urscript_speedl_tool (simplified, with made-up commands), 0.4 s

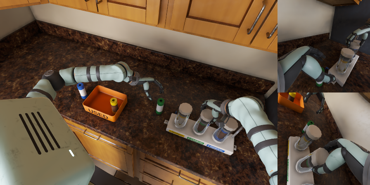R 302 599 374, 1 100 -1, -31 2 95, 52, tips 13 8 105, 18 72 105, 3 72 105. L 87 591 481, 50 64 -58, -75 0 -66, 56, tips 12 -5 104, 18 -73 105, 3 -73 105. Base. Camera 777, 1 77 64, 100 -1 0

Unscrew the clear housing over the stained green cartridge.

right: speedl(in_tool([0.000, -0.001, -0.002, -0.01, 0.00, -1.59]), a=5)
right: rq_move(142)
right: set_thumb([0.002, 0.034, -0.008])
right: set_index([-0.002, -0.025, -0.004])
right: set_middle([0.002, -0.016, -0.004])
left: speedl(in_tool([-0.001, -0.001, 0.000, 0.00, 0.00, 0.00]), a=5)
left: rq_move(80)
left: set_thumb([0.000, 0.000, 0.000])
left: set_index([0.000, 0.000, 0.000])
left: set_middle([0.000, 0.000, 0.000])
set_base([0.000, 0.000, 0.000])
